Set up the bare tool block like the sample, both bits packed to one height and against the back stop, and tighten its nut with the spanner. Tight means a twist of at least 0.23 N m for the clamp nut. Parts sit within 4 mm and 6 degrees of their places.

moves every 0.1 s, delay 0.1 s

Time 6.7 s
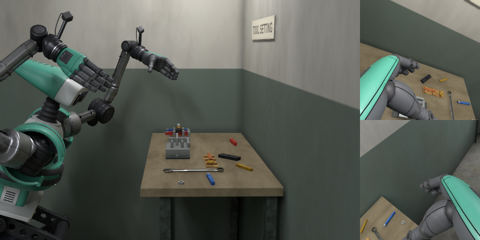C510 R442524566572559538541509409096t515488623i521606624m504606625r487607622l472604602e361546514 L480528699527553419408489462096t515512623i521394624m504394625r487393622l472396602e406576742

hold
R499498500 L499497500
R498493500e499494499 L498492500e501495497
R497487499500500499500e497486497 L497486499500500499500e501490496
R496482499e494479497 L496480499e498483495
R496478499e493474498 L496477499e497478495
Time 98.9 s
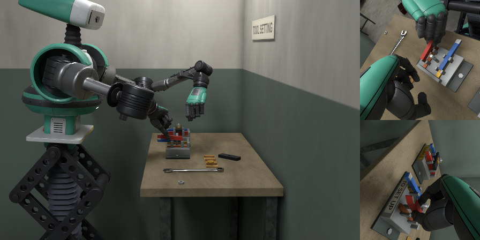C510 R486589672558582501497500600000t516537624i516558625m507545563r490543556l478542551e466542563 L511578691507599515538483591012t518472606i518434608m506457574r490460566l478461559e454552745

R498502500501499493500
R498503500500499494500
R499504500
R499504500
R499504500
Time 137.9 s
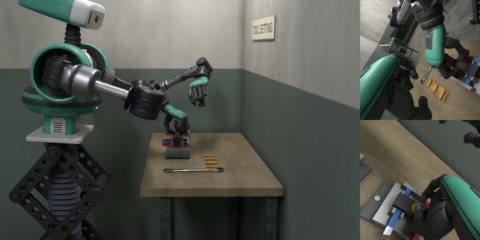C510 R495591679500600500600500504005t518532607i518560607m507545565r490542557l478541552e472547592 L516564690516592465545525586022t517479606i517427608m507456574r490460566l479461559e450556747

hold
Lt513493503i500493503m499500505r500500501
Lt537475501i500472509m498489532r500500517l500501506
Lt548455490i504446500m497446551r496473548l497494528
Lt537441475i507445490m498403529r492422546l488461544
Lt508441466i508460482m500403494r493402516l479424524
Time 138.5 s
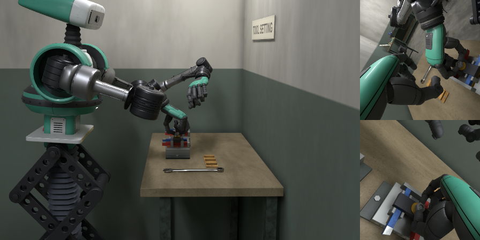C510 R495591679500600500600500504005t518532607i518560607m507545565r490542557l478541552e472547592 L516564690516592465545525586032t567438600i520376611m503406627r486434615l476454590e450556747

Lt491459474i507485490r496423484l483425498
Lt490481487i504494494m501488492r501475487l493462489
Lt495497499i498509508m500507505r501496496l498489492
Lt496514510i491537524m499547520r501520511l500506504
Lt488528514i491571527m500588500r503569510l507539512
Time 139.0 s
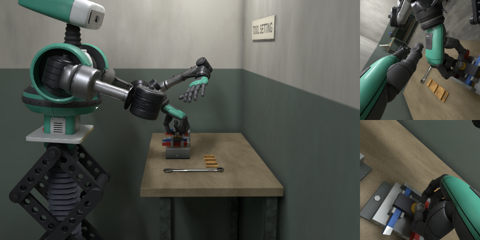C510 R495591679500600500600500504005t518532607i518560607m507545565r490542557l478541552e472547592 L516564690516592465545525586019t559402579i522371611m504366617r483367608l458384593e450556747

Lt476540508i496581514m502588467r506593476l517572493
Lt467544496i499554502m503556453r506572452l517566466
Lt476528494i501523497r504529457l506537460
Lt487516495i500506498r501504482l505509475
Li500504499m500501494r500501493l504501493
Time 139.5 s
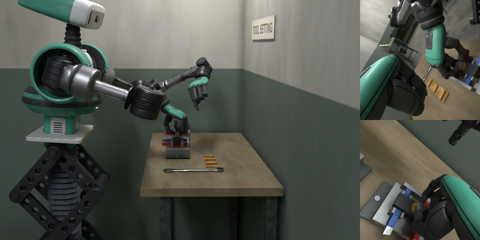C510 R495591679500600500600500504005t518532607i518560607m507545565r490542557l478541552e472547592 L516564690516592465545525586000t525453583i517448626m506456579r490460571l476461565e450556747

Rt500501499i501496498 Lt498502499i500504499r500500495l501500495
R500501500i500499500 Lt498501499m500500497r500499496
R500502500t500499500i500501500 Lt499501498
Rt500498500 Lt499501498
R500500500t500497501i500502500 Lt499500499
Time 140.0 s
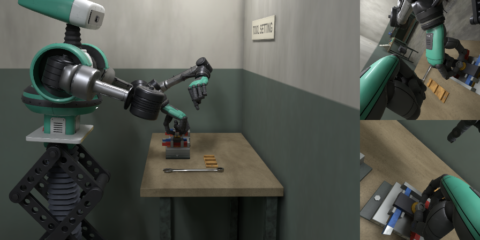C510 R495592679500600500600500504007t518531606i518561608m507545565r490542557l478541552e472547592 L516563690516592465545525586000t522456581i517451625m506456575r490460566l477461560e450556747

Rt500497501i500503500 Li500501500
R500498500t499495500i499506500m500500501r500499501l500500501 L499500500500499500500
R500493499500499500500t499495499i499507500m500499505r500500502 L494504498500494502500
R500487496500498499500m500499507r501497504l501497503 L488509497501489505500
R499483491500493497500m500499507r500499506l501497504e502488485 L485512497501486507500
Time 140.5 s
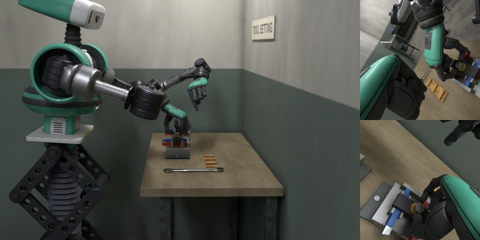C510 R495589678501600500600499505017t517525606i517569608m507544569r490541559l478540554e472546591 L513566689515593467537526589000t521456580i517452624m506456575r490460566l477461560e446558749

R498482486500487496500 L485513497501485507500
R498482482501485495500m500500503 L484514497501484507500
R499484479501484494500r500500502l500500502 L484514496501484508500
R498486477501484494500r500500502 L484514497500484508500
R498488477502484495500 L485514497499484507500
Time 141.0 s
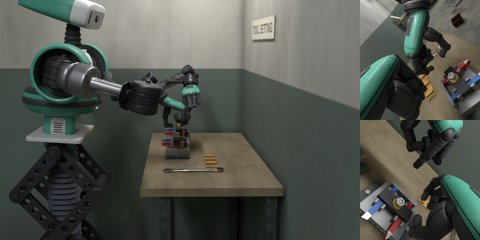C510 R495580668511599503594489531017t517524606i517570608m507543574r490540565l478538558e470540573 L505573688511595472506527596000t521456580i517452624m506456575r490460566l477461560e434563756

R498489477503484495500r500500501l501501501 L485514498499484507500
R498490476503484495500 L486514498499484508500
R499492475503484495500l500501501 L486515497498485508500
R499494475503484495500e472490459 L486516498497485507500
R498497478503486496500 L489515499497486506500
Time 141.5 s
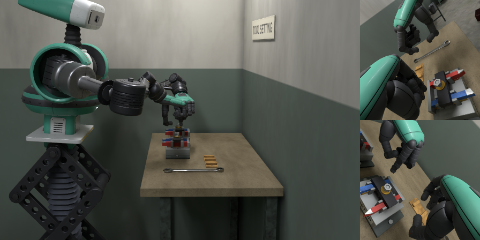C510 R495575656518598512579478557017t517524606i517570608m507543574r490540566l478539559e459536550 L497581686506596471474529592000t521456580i517452624m506456575r490460566l477461560e421565762

R498500483503489497500 L492512499498489505500
R500501491502494498500 L496507499499493503500
R501501497
hold
hold
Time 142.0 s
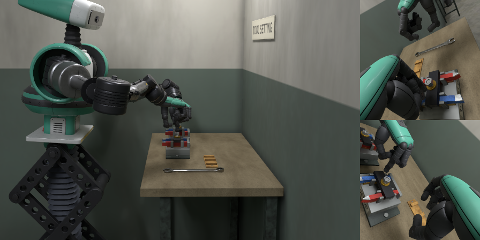C510 R494576651520596517572474564017t517524606i517570608m507543574r490540566l478539559e452535543 L495585686505595470462530588000t521456580i517452624m506456575r490460566l477461560e417565764

hold
hold
L499504499
L500509498
L506507492
L511502485
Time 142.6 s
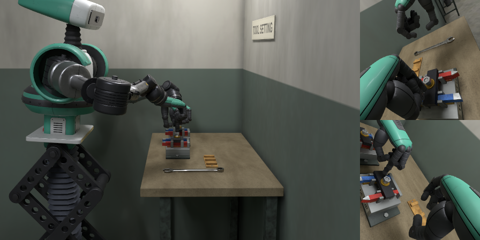C510 R494576652520597517572474564017t517524606i517570608m507543574r490540566l478539559e452535543 L496587684505595470463530588000t521456580i517452624m506456575r490460566l477461560e417566763

L507499482
L498499483i500499500
L489499486
L483499491i500499500
L483500500i500501500
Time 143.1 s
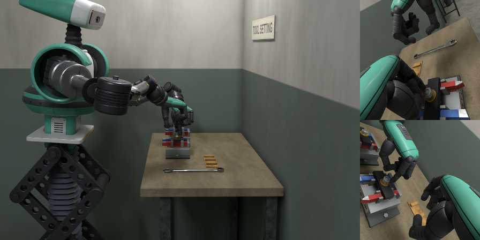C510 R495576651520597517572474564017t517524606i517570608m507543574r490540566l478539559e452535543 L495587677505595470462530588000t521456580i517449625m506456575r490460566l477461560e420568760

L486500509i500502500
L491500517
L497500520i501504499
L508500517i501505498
L516500510
